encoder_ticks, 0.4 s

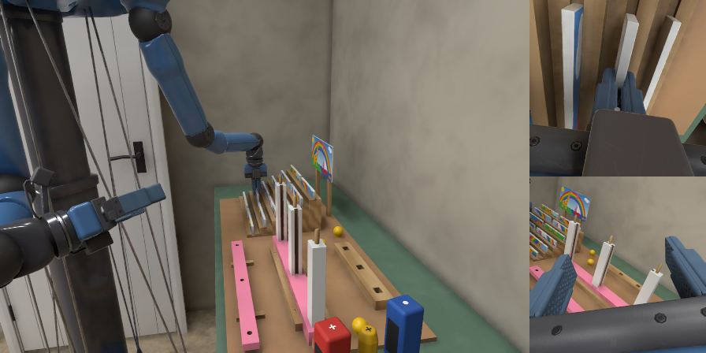R joints 26 -8 104 96 -104 69, 403 -134 374, 21 98 7, 85 -22 48, 94. L joints 87 18 63 0 -82 -137, 107 672 85, 0 0 -100, -77 -63 0, 8. Torso joints 841. Base. Camera 873 -495 581, -50 81 -29, 86 52 -3
2347,1961,3231,3137,868,2832,94,3035,2256,2767,2050,1120,484,8,841,0,0,2048

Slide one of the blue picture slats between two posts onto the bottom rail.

2347,1962,3231,3137,868,2832,94,2934,2179,3000,2050,964,585,0,841,0,0,2048
